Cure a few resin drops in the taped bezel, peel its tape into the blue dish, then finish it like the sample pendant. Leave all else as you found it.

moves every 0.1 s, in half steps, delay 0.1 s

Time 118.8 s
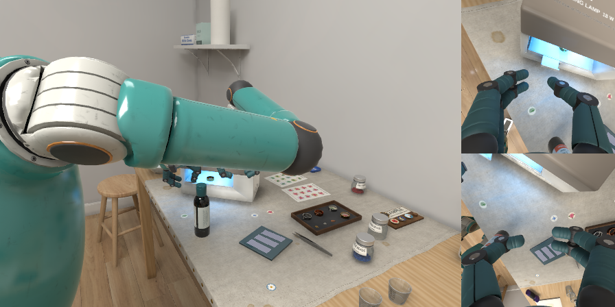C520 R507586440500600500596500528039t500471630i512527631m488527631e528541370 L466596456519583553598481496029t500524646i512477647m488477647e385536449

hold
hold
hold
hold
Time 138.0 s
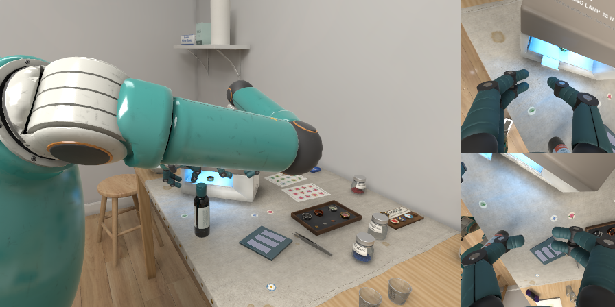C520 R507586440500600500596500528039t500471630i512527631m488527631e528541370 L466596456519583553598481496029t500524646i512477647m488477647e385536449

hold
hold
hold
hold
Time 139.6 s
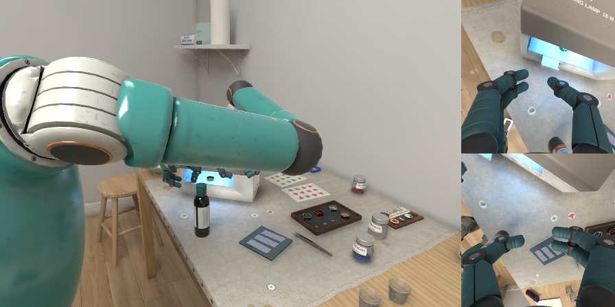C520 R507586440500600500596500528039t500471630i512527631m488527631e528541370 L466596456519583553598481496029t500524646i512477647m488477647e385536449

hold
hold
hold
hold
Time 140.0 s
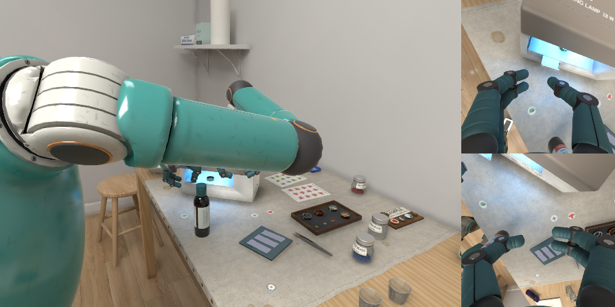C520 R507586440500600500596500528039t500471630i512527631m488527631e528541370 L466596456519583553598481496029t500524646i512477647m488477647e385536449

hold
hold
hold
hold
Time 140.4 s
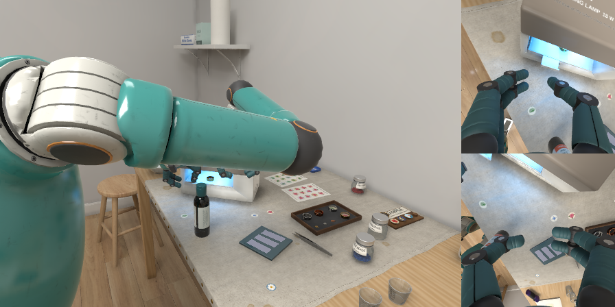C520 R507586440500600500596500528039t500471630i512527631m488527631e528541370 L466596456519583553598481496029t500524646i512477647m488477647e385536449

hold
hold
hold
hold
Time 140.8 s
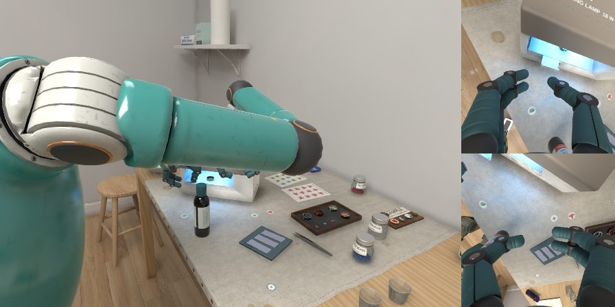C520 R507586440500600500596500528039t500471630i512527631m488527631e528541370 L466596456519583553598481496029t500524646i512477647m488477647e385536449

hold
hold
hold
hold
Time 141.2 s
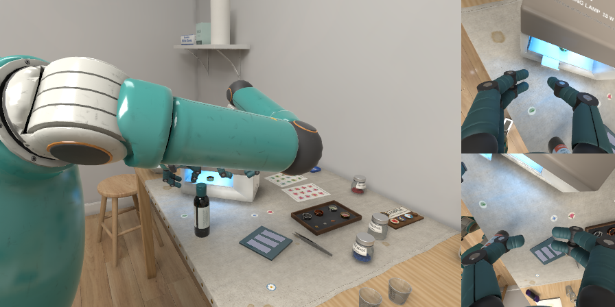C520 R507586440500600500596500528039t500471630i512527631m488527631e528541370 L466596456519583553598481496029t500524646i512477647m488477647e385536449

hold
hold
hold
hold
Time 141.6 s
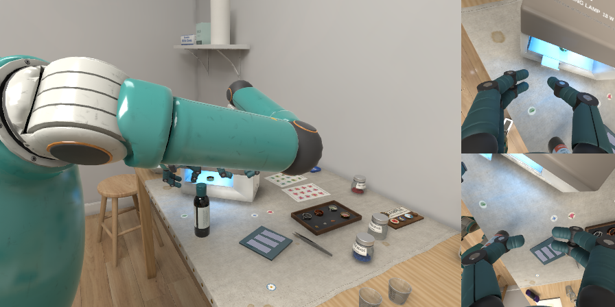C520 R507586440500600500596500528039t500471630i512527631m488527631e528541370 L466596456519583553598481496029t500524646i512477647m488477647e385536449

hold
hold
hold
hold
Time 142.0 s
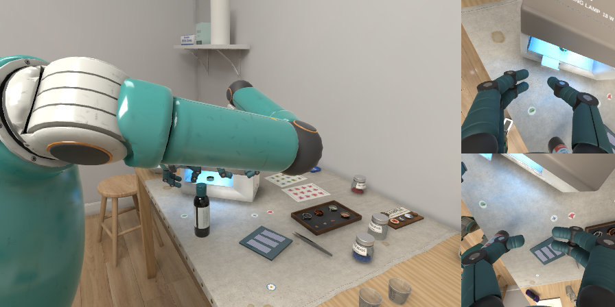C520 R507586440500600500596500528039t500471630i512527631m488527631e528541370 L466596456519583553598481496029t500524646i512477647m488477647e385536449

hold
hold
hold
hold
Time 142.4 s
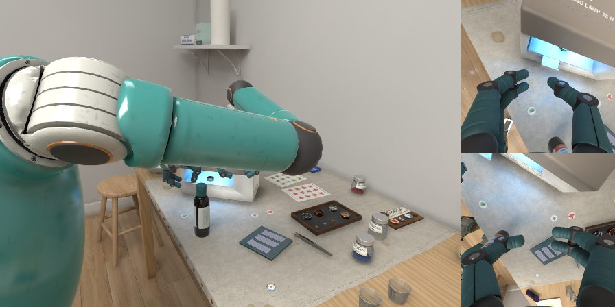C520 R507586440500600500596500528039t500471630i512527631m488527631e528541370 L466596456519583553598481496029t500524646i512477647m488477647e385536449

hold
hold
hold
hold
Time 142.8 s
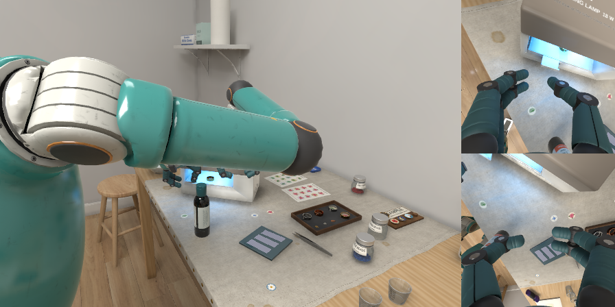C520 R507586440500600500596500528039t500471630i512527631m488527631e528541370 L466596456519583553598481496029t500524646i512477647m488477647e385536449

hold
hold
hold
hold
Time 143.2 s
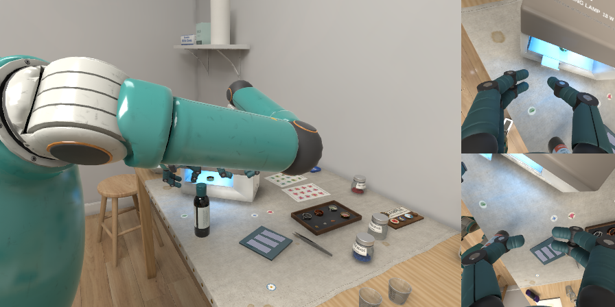C520 R507586440500600500596500528039t500471630i512527631m488527631e528541370 L466596456519583553598481496029t500524646i512477647m488477647e385536449

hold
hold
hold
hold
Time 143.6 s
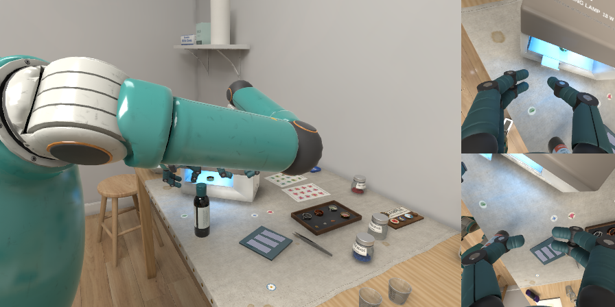C520 R507586440500600500596500528039t500471630i512527631m488527631e528541370 L466596456519583553598481496029t500524646i512477647m488477647e385536449

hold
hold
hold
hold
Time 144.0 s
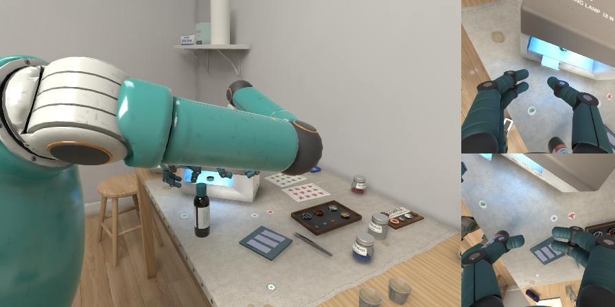C520 R507586440500600500596500528039t500471630i512527631m488527631e528541370 L466596456519583553598481496029t500524646i512477647m488477647e385536449

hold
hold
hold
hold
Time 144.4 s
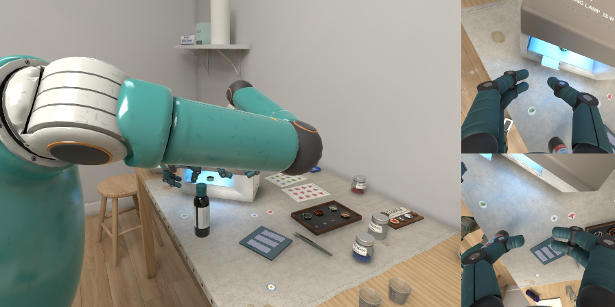C520 R507586440500600500596500528039t500471630i512527631m488527631e528541370 L466596456519583553598481496029t500524646i512477647m488477647e385536449

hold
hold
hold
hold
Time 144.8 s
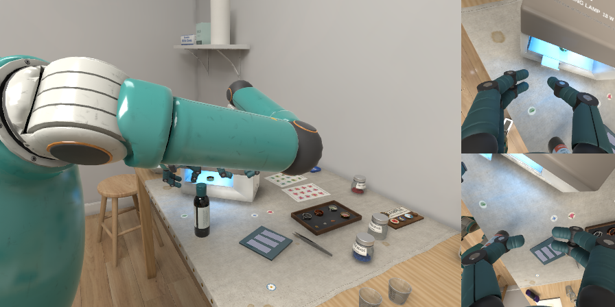C520 R507586440500600500596500528039t500471630i512527631m488527631e528541370 L466596456519583553598481496029t500524646i512477647m488477647e385536449

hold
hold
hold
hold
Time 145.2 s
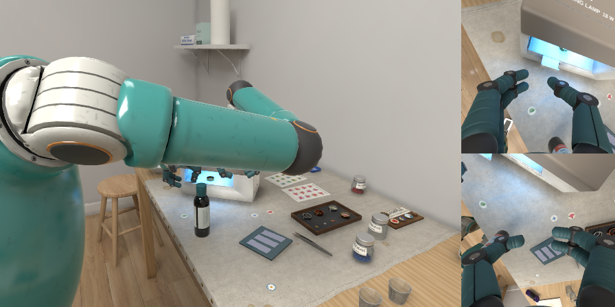C520 R507586440500600500596500528039t500471630i512527631m488527631e528541370 L466596456519583553598481496029t500524646i512477647m488477647e385536449

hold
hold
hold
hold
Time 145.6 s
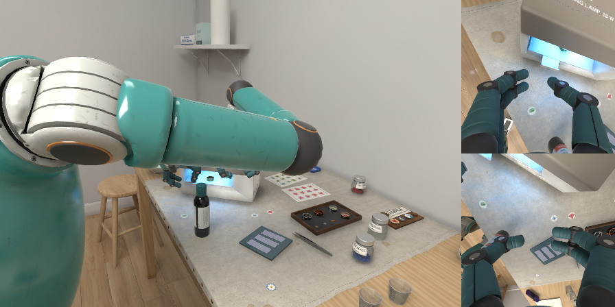C520 R507586440500600500596500528039t500471630i512527631m488527631e528541370 L466596456519583553598481496029t500524646i512477647m488477647e385536449

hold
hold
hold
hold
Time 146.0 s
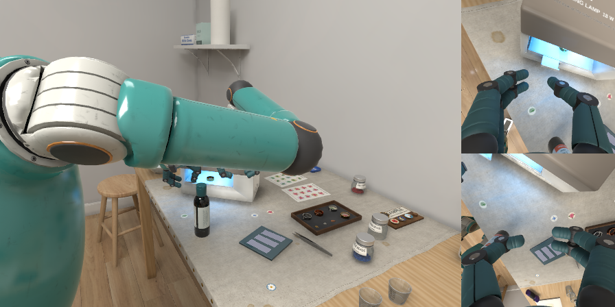C520 R507586440500600500596500528039t500471630i512527631m488527631e528541370 L466596456519583553598481496029t500524646i512477647m488477647e385536449

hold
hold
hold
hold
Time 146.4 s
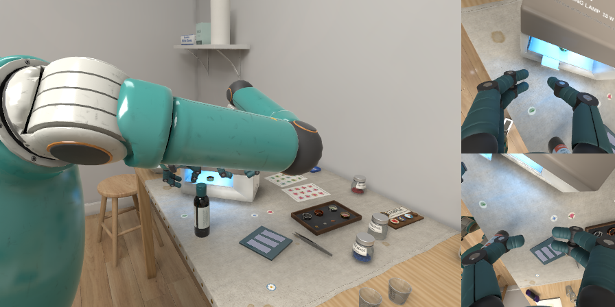C520 R507586440500600500596500528039t500471630i512527631m488527631e528541370 L466596456519583553598481496029t500524646i512477647m488477647e385536449

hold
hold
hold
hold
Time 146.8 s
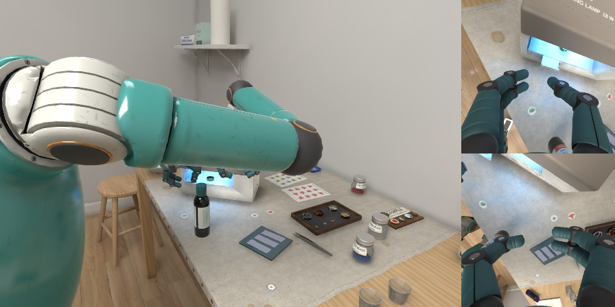C520 R507586440500600500596500528039t500471630i512527631m488527631e528541370 L466596456519583553598481496029t500524646i512477647m488477647e385536449

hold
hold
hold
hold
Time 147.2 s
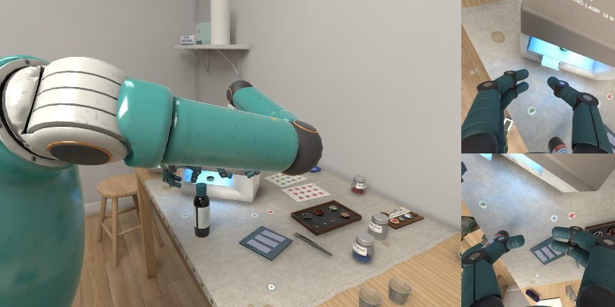C520 R507586440500600500596500528039t500471630i512527631m488527631e528541370 L466596456519583553598481496029t500524646i512477647m488477647e385536449

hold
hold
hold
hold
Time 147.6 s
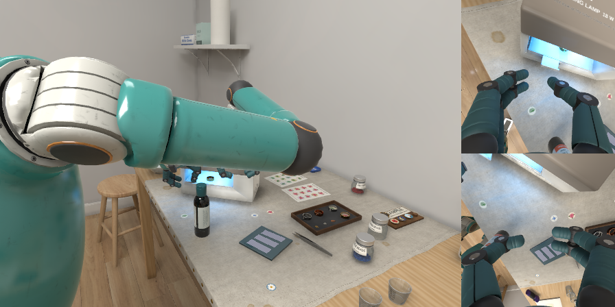C520 R507586440500600500596500528039t500471630i512527631m488527631e528541370 L466596456519583553598481496029t500524646i512477647m488477647e385536449

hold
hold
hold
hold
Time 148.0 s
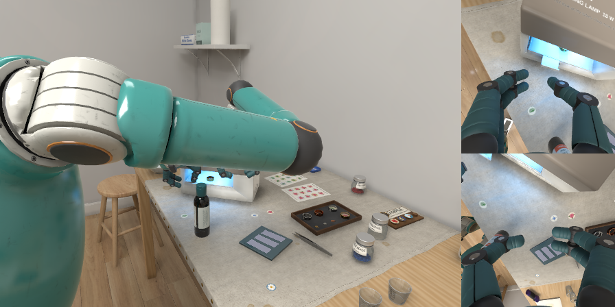C520 R507586440500600500596500528039t500471630i512527631m488527631e528541370 L466596456519583553598481496029t500524646i512477647m488477647e385536449

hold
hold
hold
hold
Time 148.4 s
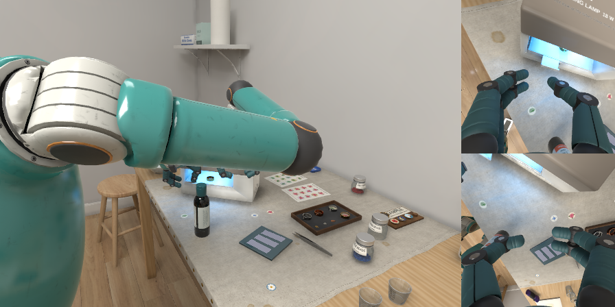C520 R507586440500600500596500528039t500471630i512527631m488527631e528541370 L466596456519583553598481496029t500524646i512477647m488477647e385536449

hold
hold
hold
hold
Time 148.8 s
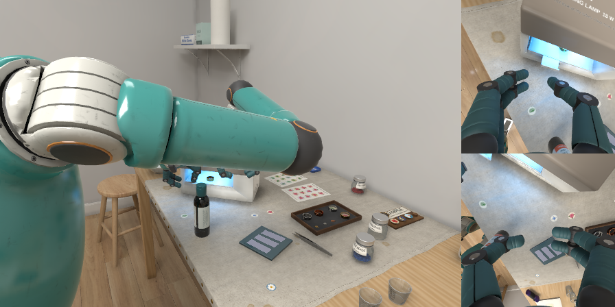C520 R507586440500600500596500528039t500471630i512527631m488527631e528541370 L466596456519583553598481496029t500524646i512477647m488477647e385536449

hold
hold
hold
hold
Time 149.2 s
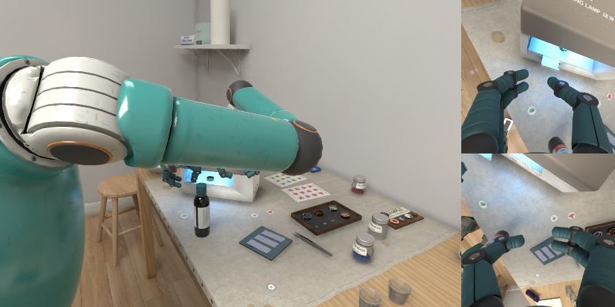C520 R507586440500600500596500528039t500471630i512527631m488527631e528541370 L466596456519583553598481496029t500524646i512477647m488477647e385536449

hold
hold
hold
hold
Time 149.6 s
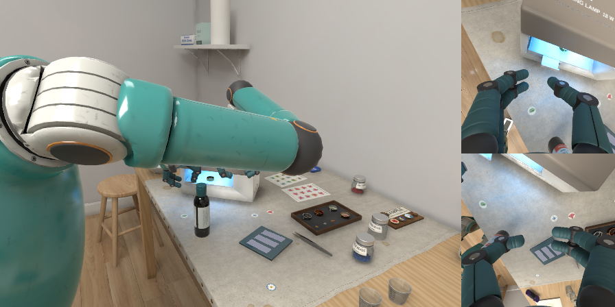C520 R507586440500600500596500528039t500471630i512527631m488527631e528541370 L466596456519583553598481496029t500524646i512477647m488477647e385536449

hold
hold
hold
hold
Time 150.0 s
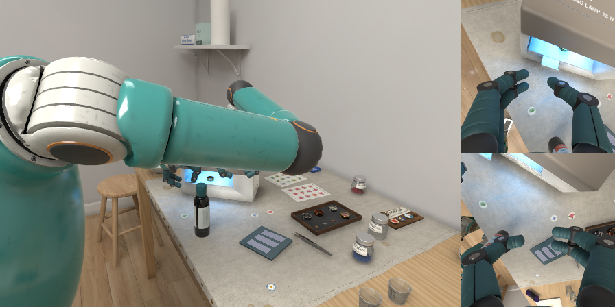C520 R507586440500600500596500528039t500471630i512527631m488527631e528541370 L466596456519583553598481496029t500524646i512477647m488477647e385536449

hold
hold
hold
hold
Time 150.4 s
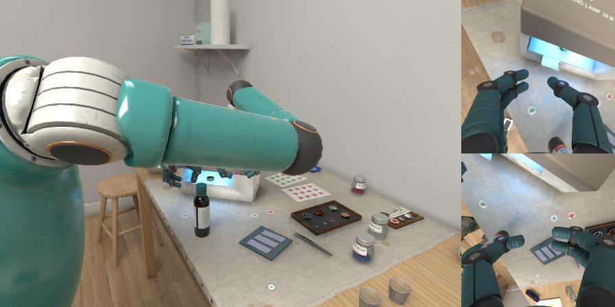C520 R507586440500600500596500528039t500471630i512527631m488527631e528541370 L466596456519583553598481496029t500524646i512477647m488477647e385536449

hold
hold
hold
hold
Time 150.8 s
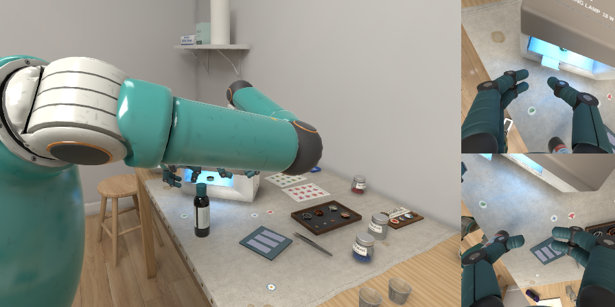C520 R507586440500600500596500528039t500471630i512527631m488527631e528541370 L466596456519583553598481496029t500524646i512477647m488477647e385536449

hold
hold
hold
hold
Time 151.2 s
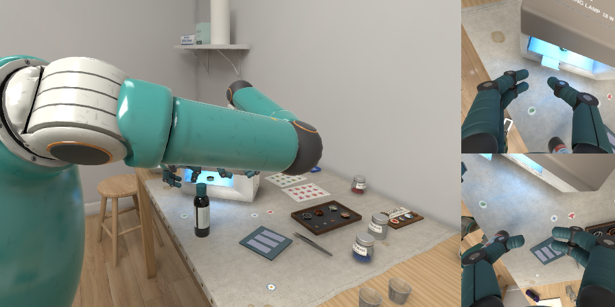C520 R507586440500600500596500528039t500471630i512527631m488527631e528541370 L466596456519583553598481496029t500524646i512477647m488477647e385536449

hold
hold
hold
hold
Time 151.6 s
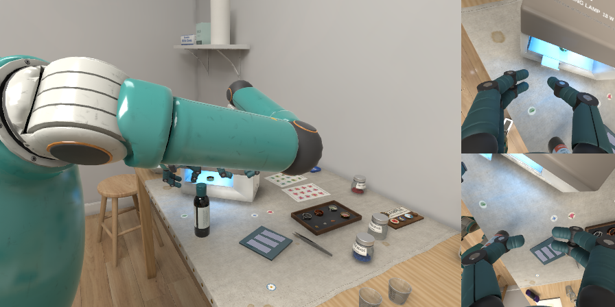C520 R507586440500600500596500528039t500471630i512527631m488527631e528541370 L466596456519583553598481496029t500524646i512477647m488477647e385536449

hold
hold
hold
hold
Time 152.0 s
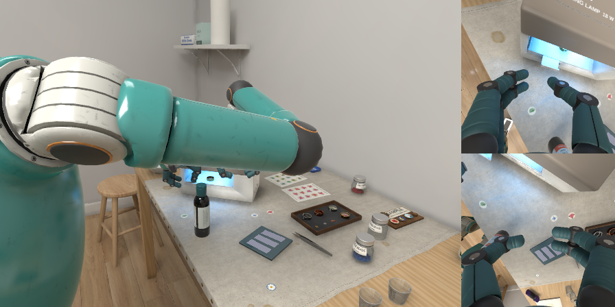C520 R507586440500600500596500528039t500471630i512527631m488527631e528541370 L466596456519583553598481496029t500524646i512477647m488477647e385536449

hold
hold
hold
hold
